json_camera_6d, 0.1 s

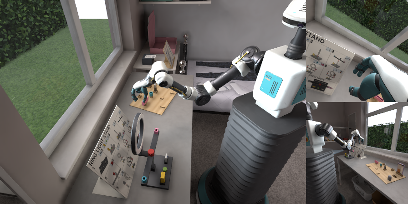R -75 -14 1109, -3 83 55, -95 -20 25, 33, tips 15 23 125, 23 70 125, 6 71 126, -10 40 66, -21 39 59. Base. Camera 1002, -4 -78 -63
{"arm": {"position": [-0.075, -0.014, 1.109], "rotation": [-0.318, 0.517, -0.795, -0.948, -0.197, 0.251], "gripper": 0.033, "thumb": [0.015, 0.023, 0.125], "index": [0.023, 0.070, 0.125], "middle": [0.006, 0.071, 0.126], "ring": [-0.010, 0.040, 0.066], "little": [-0.021, 0.039, 0.059]}, "base": [0.000, 0.000, 0.000]}

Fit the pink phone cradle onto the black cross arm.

{"arm": {"position": [-0.077, -0.017, 1.164], "rotation": [-0.334, 0.497, -0.800, -0.942, -0.209, 0.263], "gripper": 0.032, "thumb": [0.015, 0.023, 0.125], "index": [0.023, 0.071, 0.125], "middle": [0.006, 0.071, 0.125], "ring": [-0.010, 0.040, 0.066], "little": [-0.022, 0.040, 0.059]}, "base": [0.000, 0.000, 0.000]}
